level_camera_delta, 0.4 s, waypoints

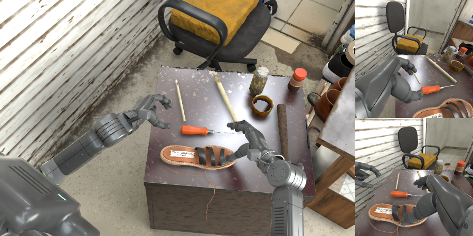R 179 919 469, -63 74 25, 23 -13 96, 96, tips 15 -9 124, 21 102 125, 4 103 126, -12 103 122, -27 99 104. L 1 926 562, 71 70 8, 3 8 -100, 50, tips 15 -14 124, 24 -80 125, 7 -80 125, -10 -40 66, -21 -39 60. Camera 1044, 3 86 51, 100 -3 0

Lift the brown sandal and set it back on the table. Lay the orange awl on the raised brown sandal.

R491544504489475493500t500500500i500500500m500500500r500500500l500500500 L519546500500499511499t500500500i500500500m500501500r500500500l500500500
